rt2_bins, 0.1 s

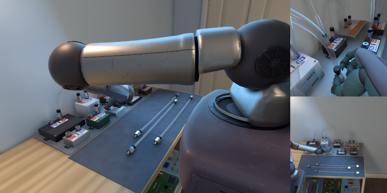R 659 -242 43, 68 14 -72, 24 -97 4, 6, tips 18 32 107, 18 60 107, 6 45 63, -10 43 56, -22 42 51. Base. Camera 81 360 451, 46 -79 -40, -87 -49 -3

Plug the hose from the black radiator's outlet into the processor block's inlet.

0 128 128 128 128 128 128 255 128 117 134 126 138 134 128 128 128 128 128 128 128 128 128 128 128 128
